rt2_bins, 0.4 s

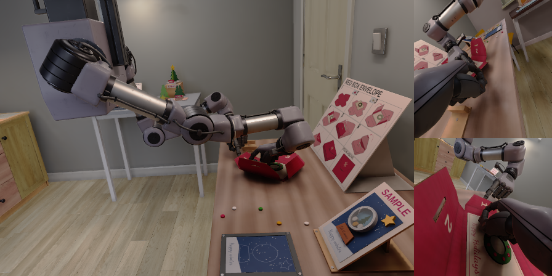R 535 -6 -6, -19 19 -96, -36 90 24, 0, tips 33 78 95, 27 111 121, 5 40 64, -11 38 59, -27 36 55. L 460 144 8, 0 -21 -98, -30 93 -20, 0, tips 32 -78 94, 26 -110 122, 5 -40 64, -11 -37 59, -27 -36 55. Base. Camera 315 -911 456, 3 94 -33, 99 -7 -10

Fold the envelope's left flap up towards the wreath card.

0 129 127 125 128 128 128 255 128 128 128 128 128 128 128 128 128 128 128 128 128 128 128 135 121 134 128 128 128 255 128 128 128 128 128 128 128 128 128 128 128 128 128 128 128 128 128 128
